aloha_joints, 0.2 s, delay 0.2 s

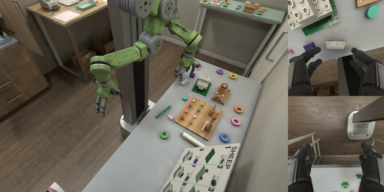R joints 98 -68 76 93 135 127 -54, 50 -406 102, 0 0 -100, 0 100 0, 126, tips 18 -74 147, 18 74 147, -18 74 147, -18 -74 147. L joints -38 -57 63 94 44 -126 155, 255 63 67, 0 0 -100, -30 -95 0, 79, tips 19 47 146, 18 -48 146, -18 -48 147, -18 48 147. Torso joints 826. Base. Camera 506 -731 786, -38 52 -76, 81 58 0
[-0.657, -0.988, 1.102, 1.645, 0.775, -2.199, 2.700, 0.63, 0.019, 0.047, 0.146, 0.018, -0.048, 0.146, -0.018, -0.048, 0.147, -0.018, 0.048, 0.147, 1.714, -1.180, 1.325, 1.630, 2.353, 2.220, -0.937, 1.00, 0.018, -0.074, 0.147, 0.018, 0.074, 0.147, -0.018, 0.074, 0.147, -0.018, -0.074, 0.147, 0.826, 0.000, 0.000, 0.000]

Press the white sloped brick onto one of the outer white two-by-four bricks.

[-0.655, -0.967, 1.053, 1.635, 0.738, -2.138, 2.660, 0.53, 0.019, 0.040, 0.146, 0.018, -0.039, 0.146, -0.018, -0.040, 0.147, -0.018, 0.040, 0.147, 1.714, -1.180, 1.325, 1.630, 2.353, 2.220, -0.936, 1.00, 0.018, -0.074, 0.147, 0.018, 0.074, 0.147, -0.018, 0.074, 0.147, -0.018, -0.074, 0.147, 0.826, 0.000, 0.000, 0.000]
